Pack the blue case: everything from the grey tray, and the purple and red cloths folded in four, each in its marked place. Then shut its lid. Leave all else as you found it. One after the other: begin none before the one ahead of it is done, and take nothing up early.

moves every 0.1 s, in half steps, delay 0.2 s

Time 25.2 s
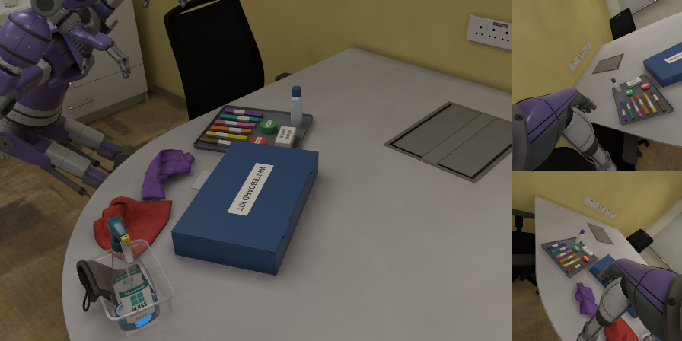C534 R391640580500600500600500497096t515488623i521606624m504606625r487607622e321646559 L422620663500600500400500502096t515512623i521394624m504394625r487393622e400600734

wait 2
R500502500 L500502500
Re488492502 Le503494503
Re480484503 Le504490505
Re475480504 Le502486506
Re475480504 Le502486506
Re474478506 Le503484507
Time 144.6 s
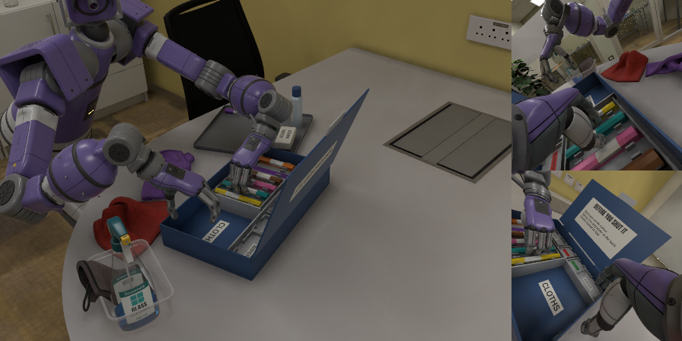C534 R457681475508600499600492495072t515503624i521590626m504591625r487591621e364670477 L481701528488599491556514581019t515470625i521436625m504437625r487436621e462662609

L500442513e517478517
L498438530m500499500r500499500e519484533
L498456555503498500500
L497484577503496500500i500499500
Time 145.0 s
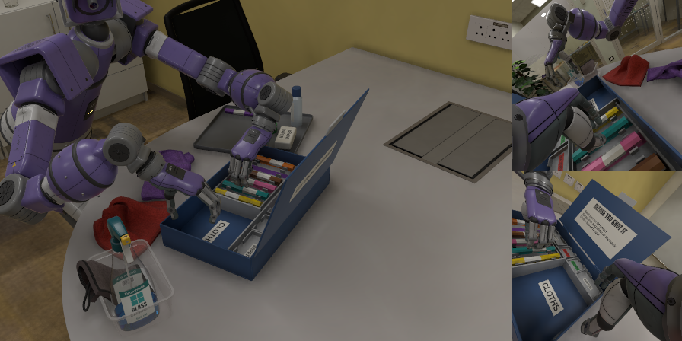C534 R457681475508600499600492495072t515503624i521590626m504591625r487591621e364670478 L481694529488599491557514581019t515470625i521436625m504437625r487436621e463660611

L496500588503494500500
L497504589
L497504589503496500500
L497504592504496499500t500501500
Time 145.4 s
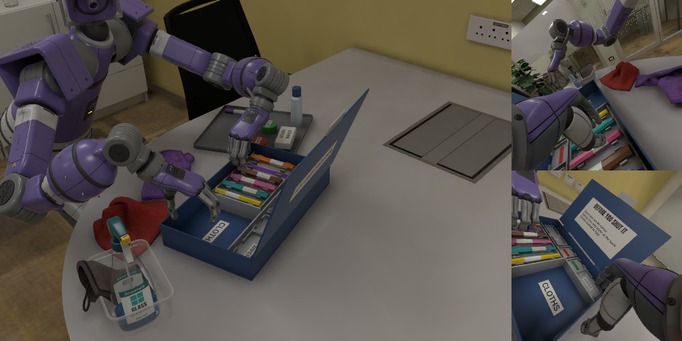C534 R458681475508600499600492495072t515503624i521590626m504591625r487591621e364670478 L481689543489599492554512583020t515470625i521436625m504436625r487435621e466663626

L497502592504496499500
L497502589503496500500
L496504588503496500500
L496502588502496499500i500499500m500499500r500499500e484498582
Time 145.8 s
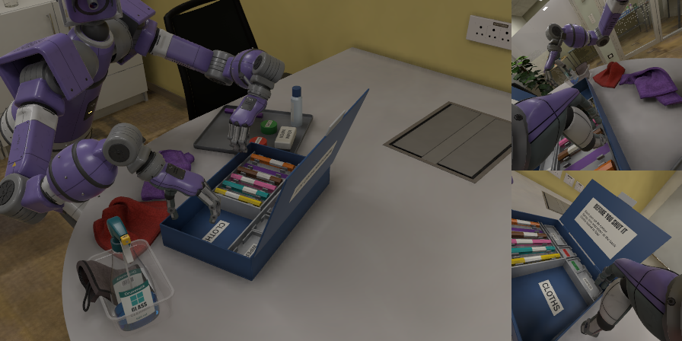C534 R457681475508600499600492495072t515503624i521590626m504591625r487591621e364670478 L480689562490599494552510585020t515471625i521436625m504436625r487435621e465667643

L497502589503496500500
L499502588503496500500t500501500
L497504589504496499500
L497502589
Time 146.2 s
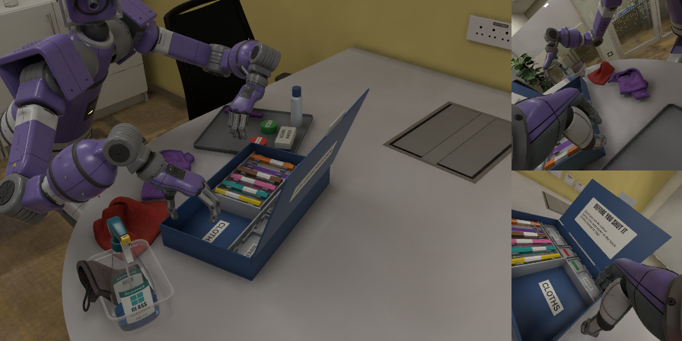C534 R457681475508600499600492495072t515503624i521590626m504591625r487591621e364670478 L479690581491599495549509587021t515471625i521435625m504435625r487435621e461667661

L497502589503496500500
L497504589503496500500m500499500r500499500
L496504591504496499500
L496502588
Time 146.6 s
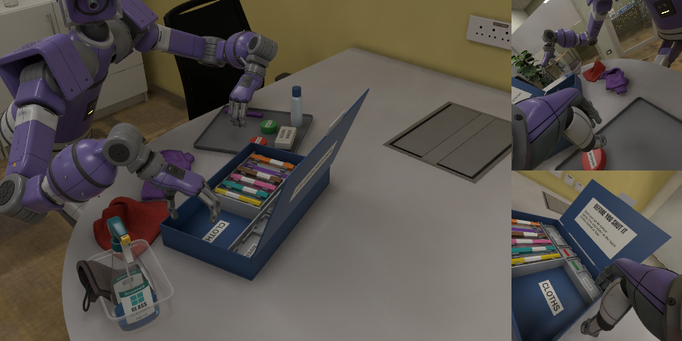C534 R457681475508600499600492495072t515503624i521590626m504591625r487591621e364670478 L479690600492600496547507588022t514472625i521435625m504435625r487434621e454665676

L496502588503496497500
L497504589504496499500i500499500
L496504588503496500500e457452558
L497504589503496500500
